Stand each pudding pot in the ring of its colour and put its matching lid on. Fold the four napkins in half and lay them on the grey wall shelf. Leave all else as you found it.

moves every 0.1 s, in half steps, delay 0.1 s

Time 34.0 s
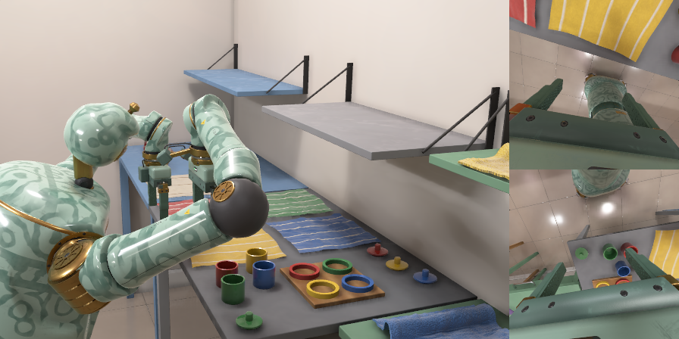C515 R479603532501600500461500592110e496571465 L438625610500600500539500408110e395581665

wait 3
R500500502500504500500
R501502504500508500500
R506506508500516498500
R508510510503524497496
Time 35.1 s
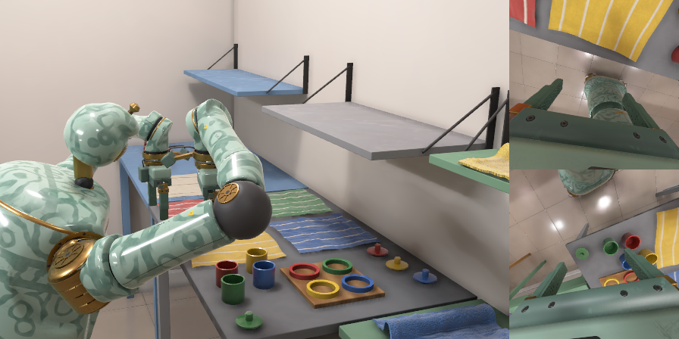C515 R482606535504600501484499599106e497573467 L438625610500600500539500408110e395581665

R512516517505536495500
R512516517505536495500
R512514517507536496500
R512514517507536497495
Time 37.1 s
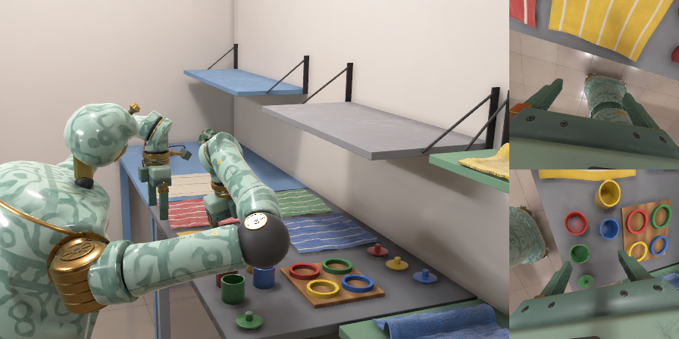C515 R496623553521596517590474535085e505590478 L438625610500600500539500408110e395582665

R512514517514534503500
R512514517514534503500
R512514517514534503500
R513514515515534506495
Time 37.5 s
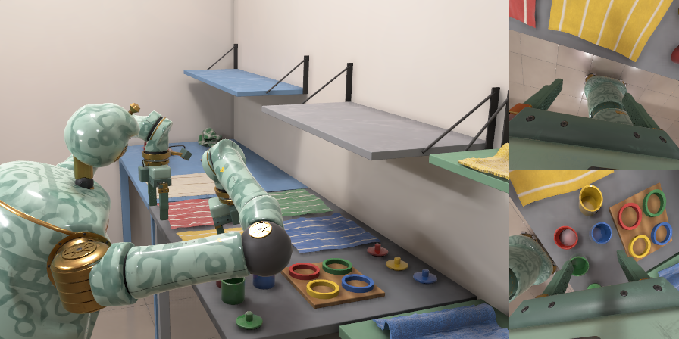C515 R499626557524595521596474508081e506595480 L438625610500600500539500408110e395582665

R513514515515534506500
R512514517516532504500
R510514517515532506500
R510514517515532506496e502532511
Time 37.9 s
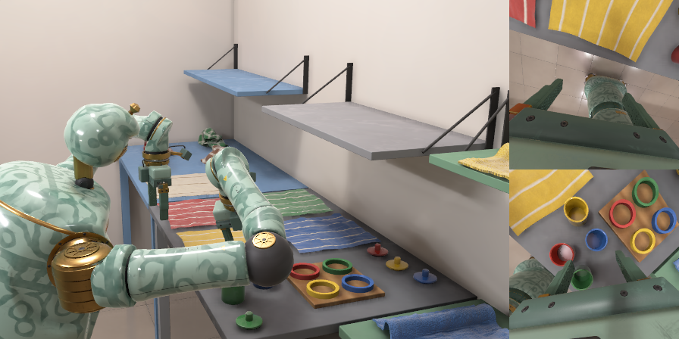C515 R502630561527593525596478481076e507600481 L438625610500600500539500408110e395582665

R512514517515534506500e502534511
R512514517517532508500
R514514518517532508500
R513516515517532508497e501522504
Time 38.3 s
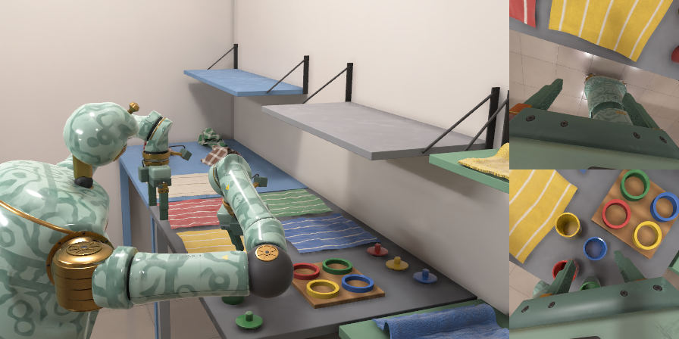C515 R505633565528591529589487456072e507607483 L438625610500600500539500408110e395581665

R511514515515530508500e500510500
R509510512513524507500e500502498
R504506509509516504500
R503504505505510503500
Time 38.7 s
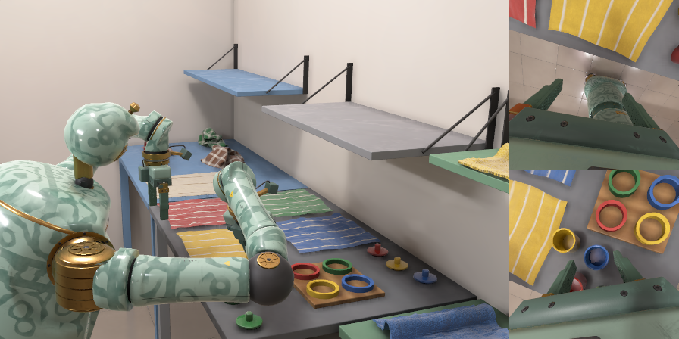C515 R508636568530590533578497437069e507610483 L438625610500600500539500408110e395581665

hold
hold
hold
hold
R500502500
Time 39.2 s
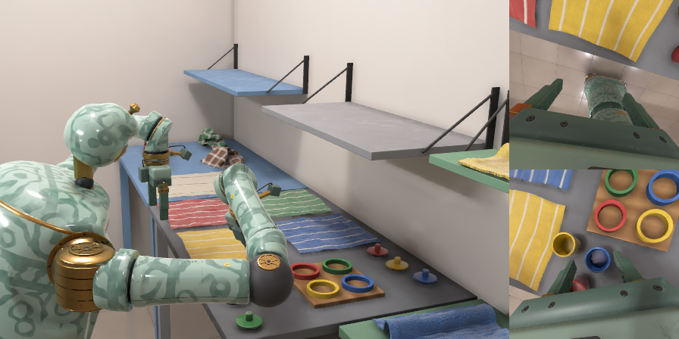C515 R508637569530589534575500434069e507611484 L438625610500600500539500408110e395582665

R502506500502500499500
R504512501
R504516501
R506520501
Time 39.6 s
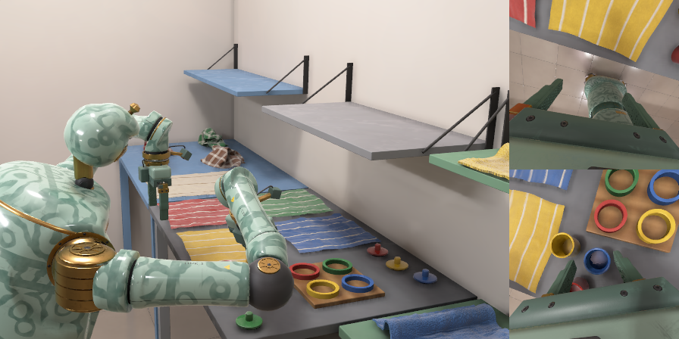C515 R509639569530589534575500434069e507612483 L438625610500600500539500408110e395582665

R504524501
R502528500
R500528500e499508496
R498524500e499500494
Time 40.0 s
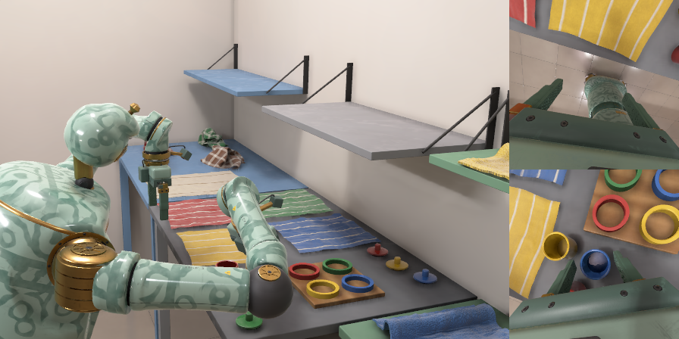C515 R510644570530589534575500434069e507616483 L438625610500600500539500408110e395582665

R498520500500502500500e499500496
R498514500
R500508500
hold
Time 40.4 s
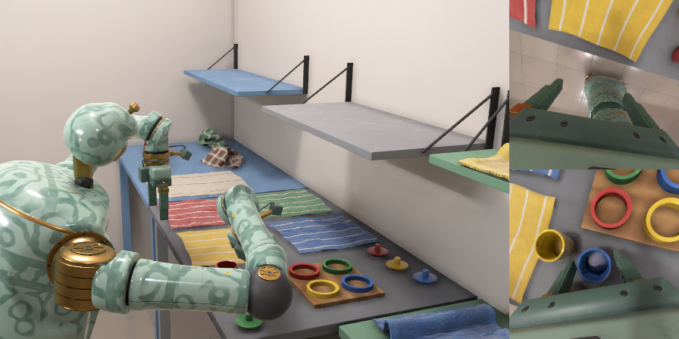C515 R510649570531589534574500433069e507616482 L438625610500600500539500408110e395581665

hold
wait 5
R498498500500500500496
hold
R498498500500500500496
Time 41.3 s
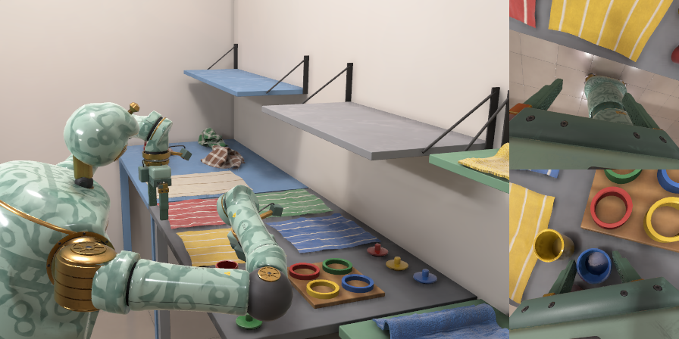C515 R510649570531589534574500433065e507616482 L438625610500600500539500408110e395581665

hold
R499498498500500500496
hold
R500498500500500500496
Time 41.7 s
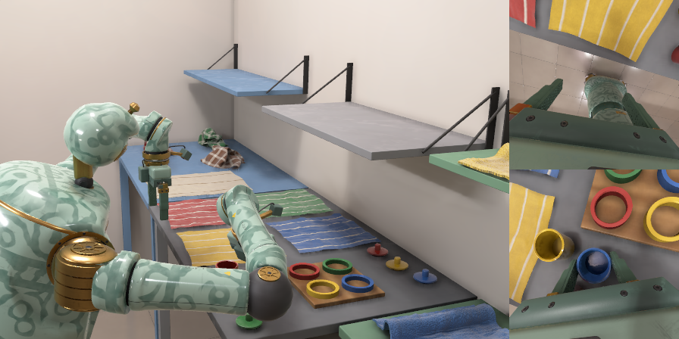C515 R510649569531589534574500433058e507616482 L438625610500600500539500408110e395581665

hold
R498500500500500500496
hold
R498500500500500500496
hold
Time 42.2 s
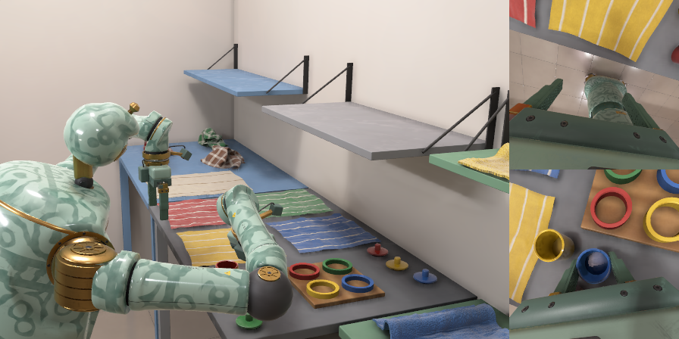C515 R510648569531589534574500433053e507616482 L438625610500600500539500408110e395581665

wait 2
R498496500
R498490500500498502500
R500478500
R500468498
R507464497
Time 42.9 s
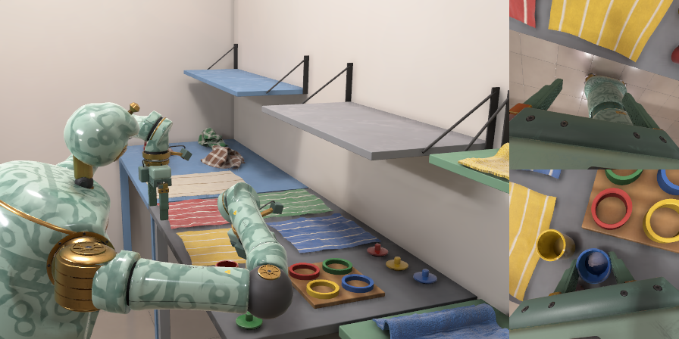C515 R510647569530589534575500434053e507615482 L438625610500600500539500408110e395581665

R515466497
R530474497
R544482496
R557490493
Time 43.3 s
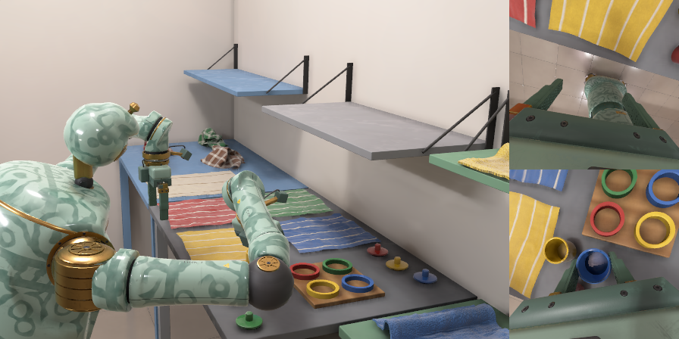C515 R513640569530589534575500434053e507611481 L438625610500600500539500408110e395581665

R565494493
R570496492
R572496492502500499500
R570496492
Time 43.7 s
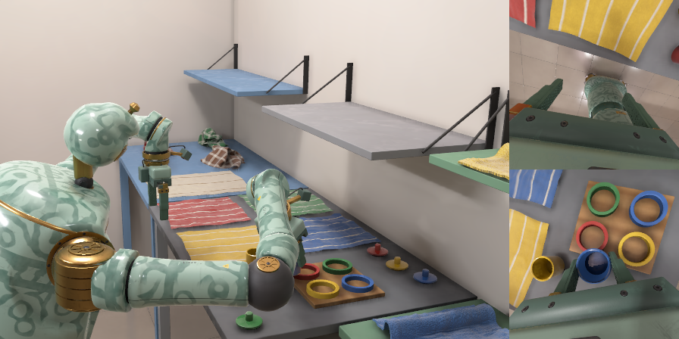C515 R527639568529590534575500434053e507610480 L438625610500600500539500408110e395581665

R570496492
R569496494
R569496494
R570496492
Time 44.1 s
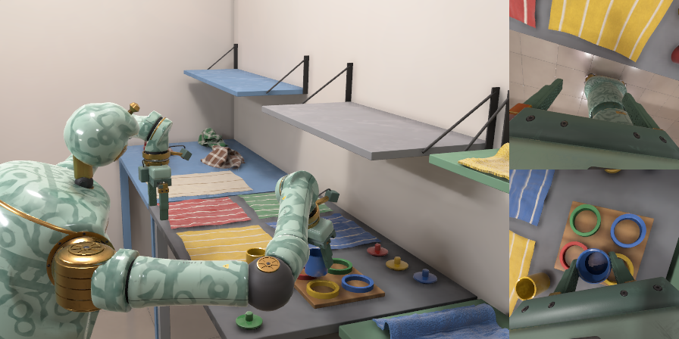C515 R543639566529589534575501434053e507610480 L438625610500600500539500408110e395581665

R570498492
R565500495
R557500495
R540502495
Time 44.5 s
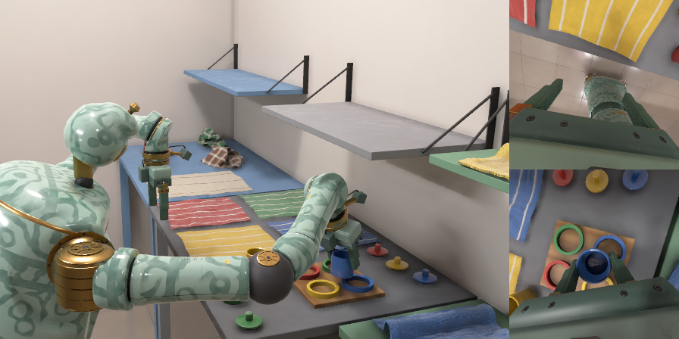C515 R558639564529589534575501434053e507609484 L438625610500600500539500408110e395581665

R528504496
R513506499
R502504500
hold
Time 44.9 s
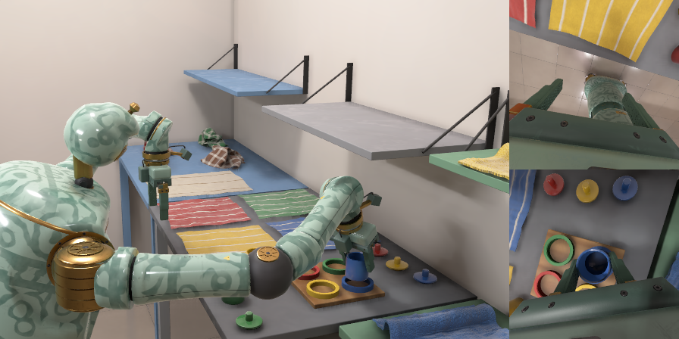C515 R564640563530589534575500434053e507609487 L438625610500600500539500408110e395581665

hold
hold
R500500498
R501500496
R501502494
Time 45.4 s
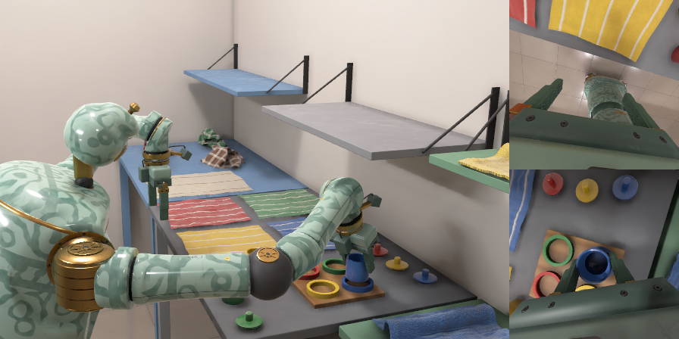C515 R564641563530589534575500434053e507609487 L438625610500600500539500408110e395581665

R499504496
R499506498
R498506500
R498506500
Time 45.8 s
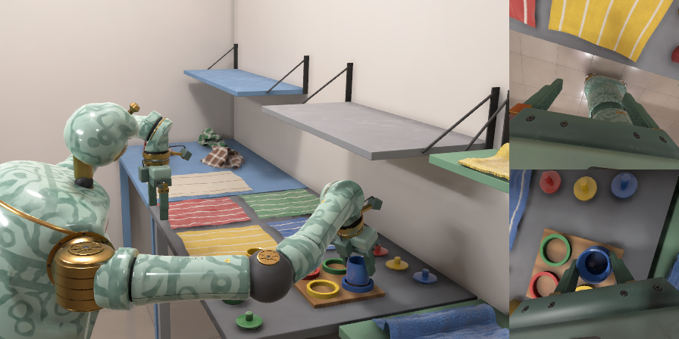C515 R565642562530589534575500434053e507610486 L438625610500600500539500408110e395581665

R498508500
R500508500
R500508500
R498508500
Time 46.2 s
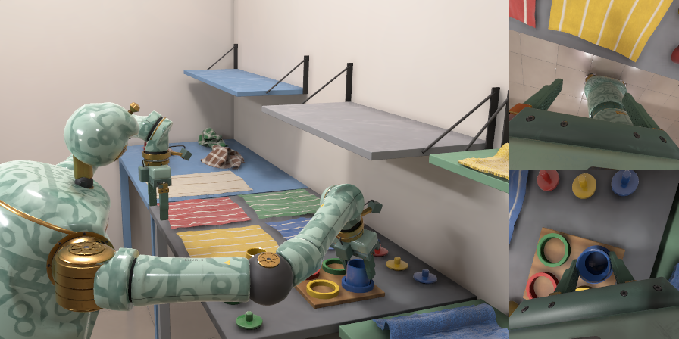C515 R565644563530589534575500434053e507611486 L438625610500600500539500408110e395581665

R498508500
R499508498
R499510498
R500498500
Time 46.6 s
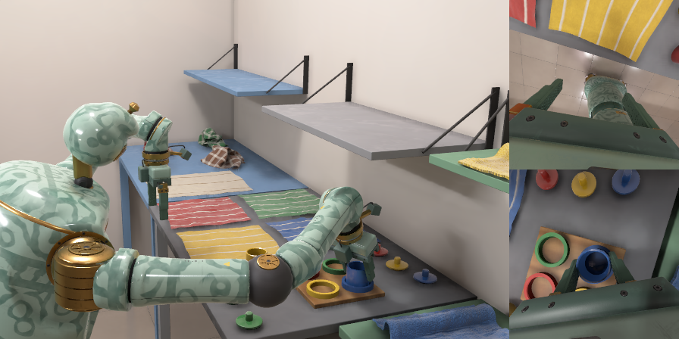C515 R565645563531589534575500434053e507612486 L438625610500600500539500408110e395581665

hold
hold
hold
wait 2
R498498500500500500516
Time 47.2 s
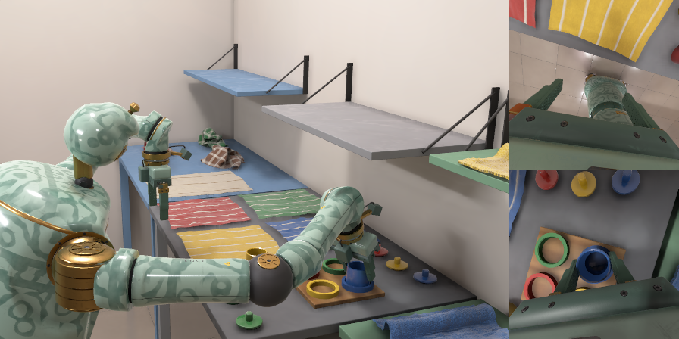C515 R565645563530589534575500434053e507612486 L438625610500600500539500408110e395581665

hold
hold
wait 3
R497494497500502500500
R495486495
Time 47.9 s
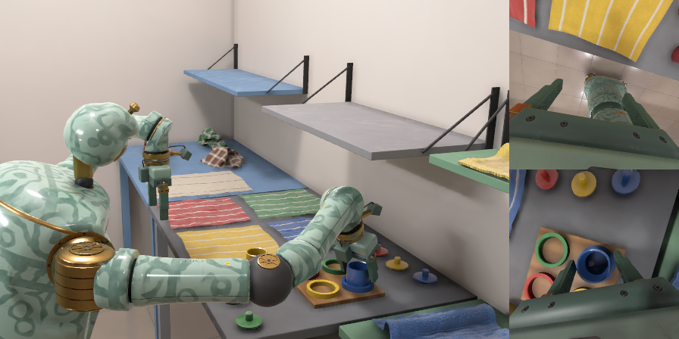C515 R565645563530589534575500434069e507612486 L438625610500600500539500408110e395581665

R492476490
R487468485
R477462482
R465462484
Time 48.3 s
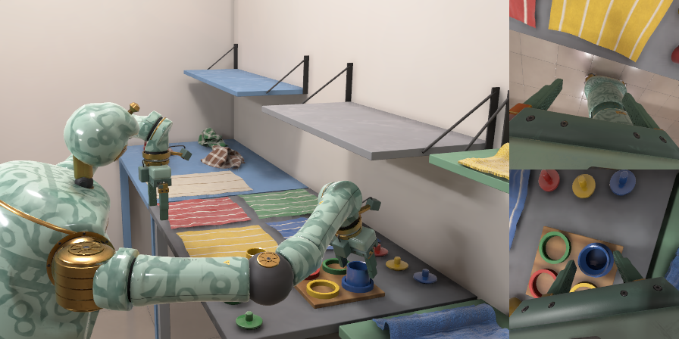C515 R563641561530589534574500433069e507610484 L438625610500600500539500408110e395581665

R448472484
R434480484
R421488488
R412494488500500500500
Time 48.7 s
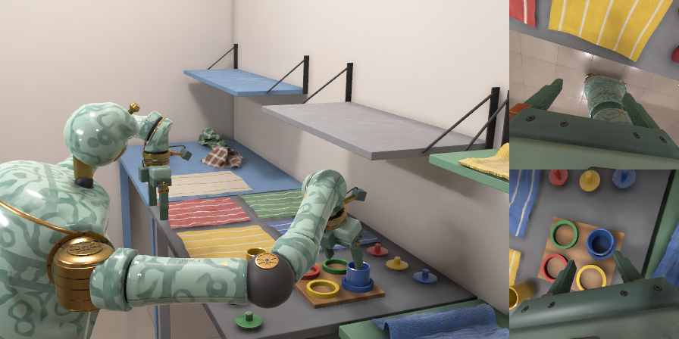C515 R553635558531589534574500433069e507607476 L438625610500600500539500408110e395581665

R406498488
R406500488
R406500488
R406500488
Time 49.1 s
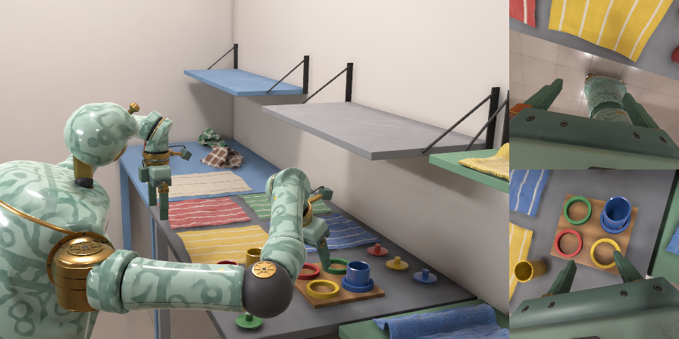C515 R534634555531589534574500433069e506608468 L438625610500600500539500408110e395581665

R406498488
R406498488
R408500489
R408500489
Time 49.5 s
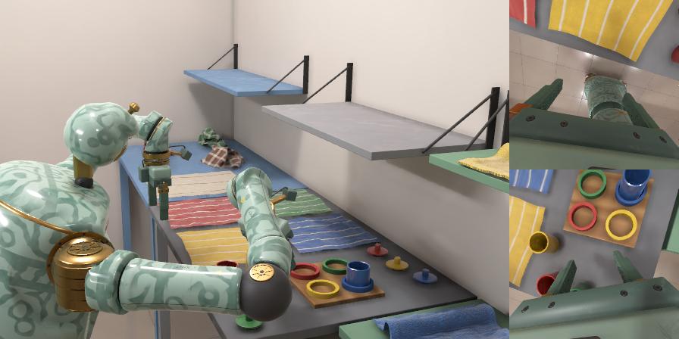C515 R514634553531589535574500433069e506607465 L438625610500600500539500408110e395581665

R416502491
R430506492498500501500
R450512494
R468514497
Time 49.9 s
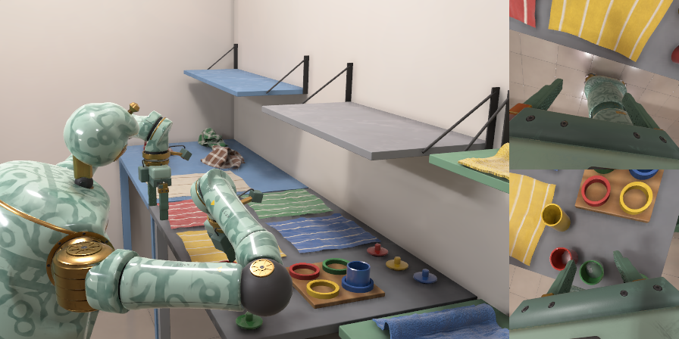C515 R497635551531589534574500433069e506606468 L438625610500600500539500408110e395581665

R482512498500498500500
R494508499
R498504500
hold
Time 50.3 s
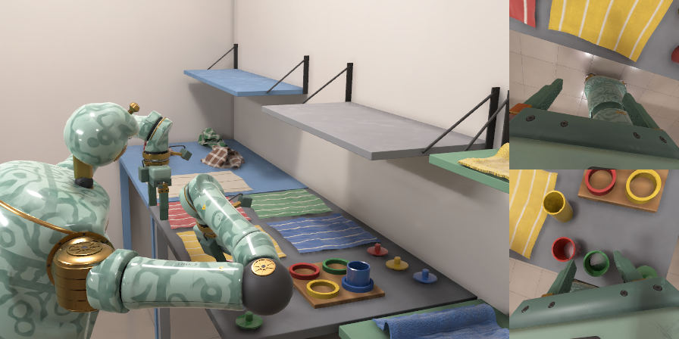C515 R493637551531589534574500433069e506607469 L438625610500600500539500408110e395581665

hold
R498504500
R498508500
R498514500
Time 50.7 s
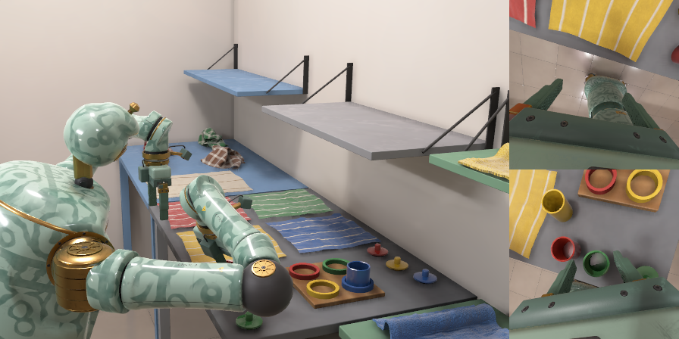C515 R492638551530589534574500433069e506607469 L438625610500600500539500408110e395581665

R498520500
R498528500
R498532500e498526501
R500528500e498526501
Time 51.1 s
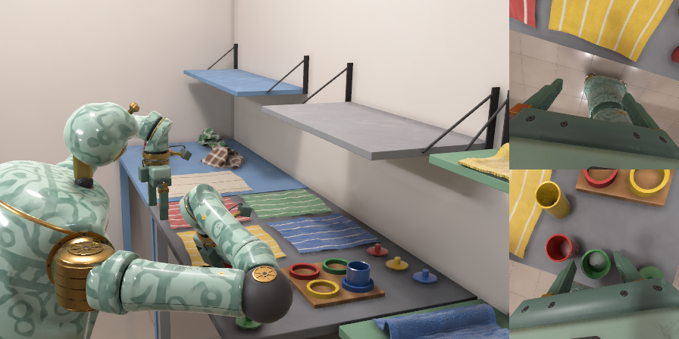C515 R492644551530589534574500433069e506610468 L438625610500600500539500408110e395581665

R498524500
R498518500
R500510500
R500504500
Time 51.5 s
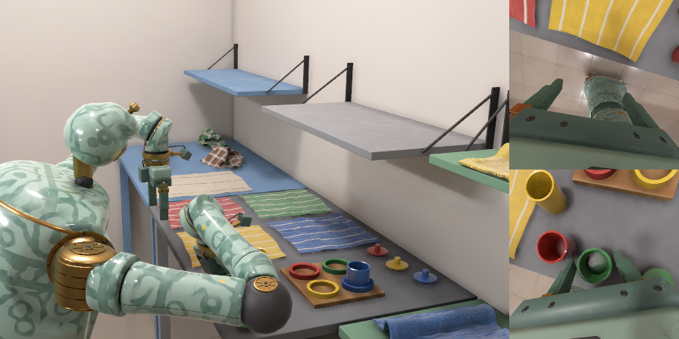C515 R492648551530589534575500433069e506614468 L438625610500600500539500408110e395581665

hold
hold
hold
R498498500500500502496
hold
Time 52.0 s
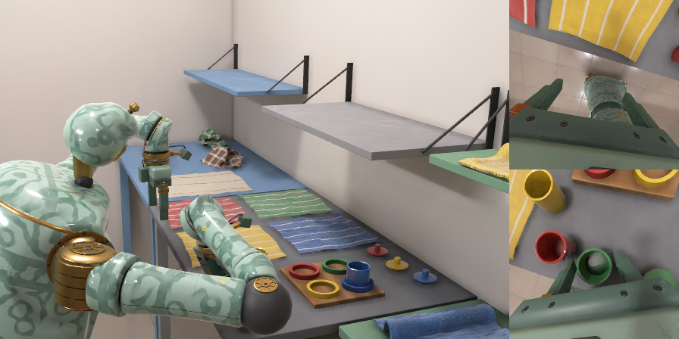C515 R492649551530589534575500433069e506615468 L438625610500600500539500408110e395581665

hold
R498500500500500498496
hold
R500498498500500500496
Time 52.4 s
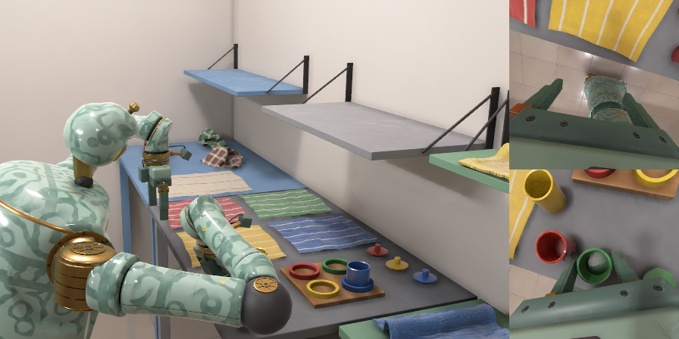C515 R492649551530589534575500433061e506615468 L438625610500600500539500408110e395581665

hold
R500498500500500500496
R498500500
R498500500500500500496
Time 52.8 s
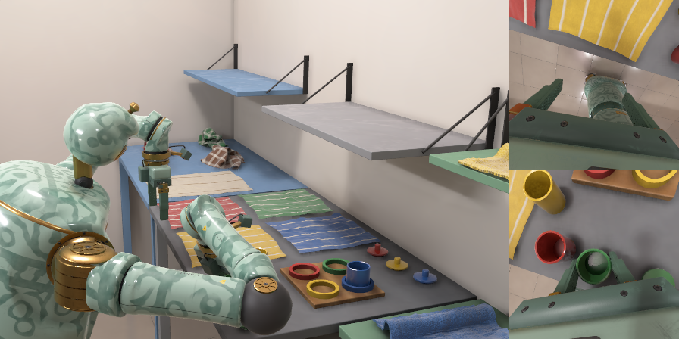C515 R492649551530589534575500433054e506615468 L438625610500600500539500408110e395581665

hold
R498500500500500500496
hold
hold
R498494500
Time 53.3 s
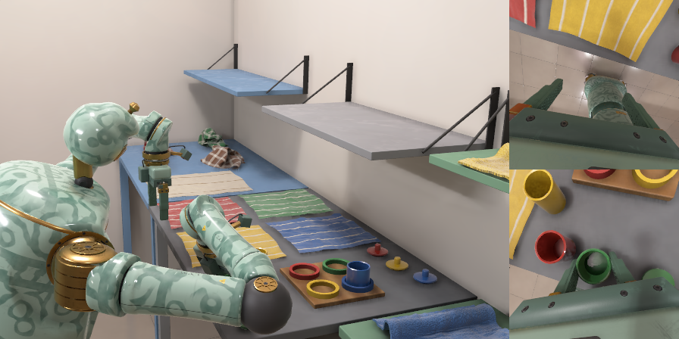C515 R492649551531589534575500433053e506614468 L438625610500600500539500408110e395581665

R498488500500502502500
R500478500
R502470500500500500500
R505466503
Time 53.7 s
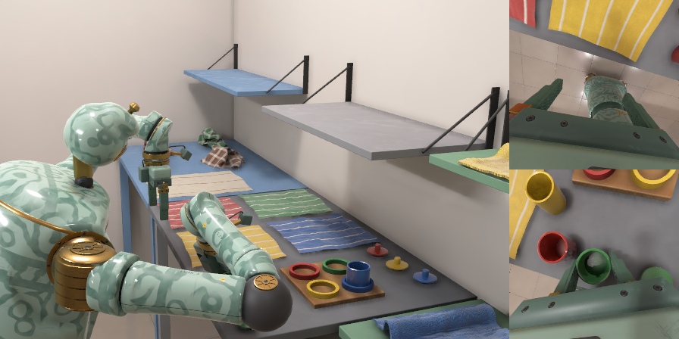C515 R492647551530589533574500433053e506613469 L438625610500600500539500408110e395581665

R513466507
R527474517
R542482524
R555490529
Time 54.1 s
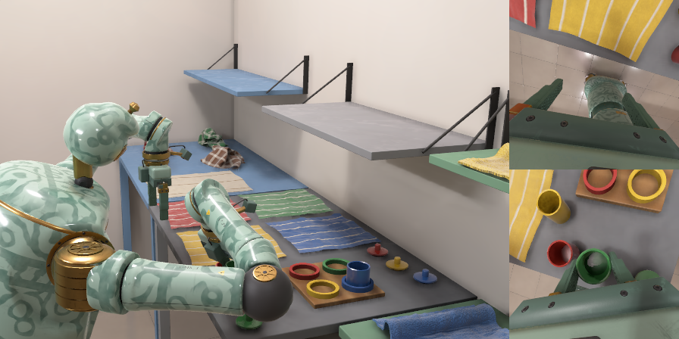C515 R496640553530589533574500433053e506609470 L438625610500600500539500408110e395581665

R560494533
R564498535
R563498537
R564498535
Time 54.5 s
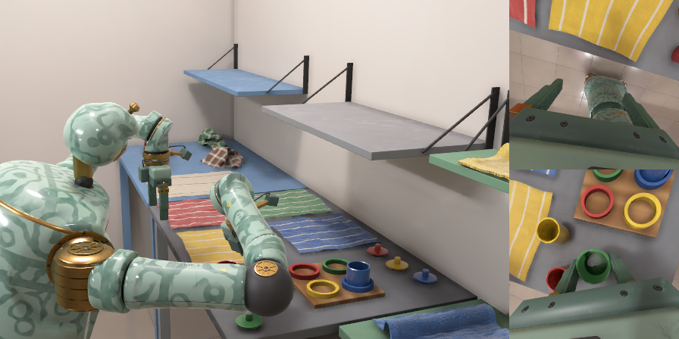C515 R508639560530590533574500433053e507609473 L438625610500600500539500408110e395581665

R564496535
R564496535502500499500
R563498537
R563498537
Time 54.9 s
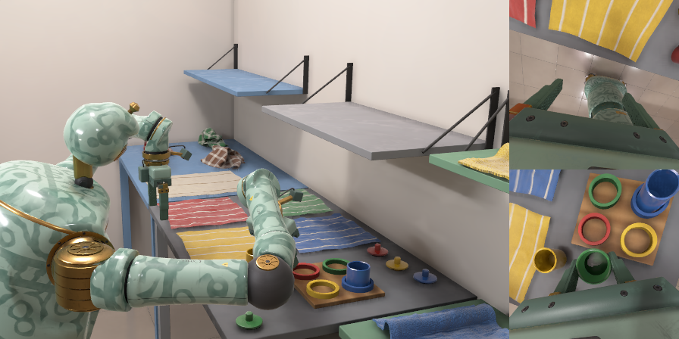C515 R522639567530590533574500433053e507609479 L438625610500600500539500408110e395581665

R566498536
R564498535
R564498535
R563498537
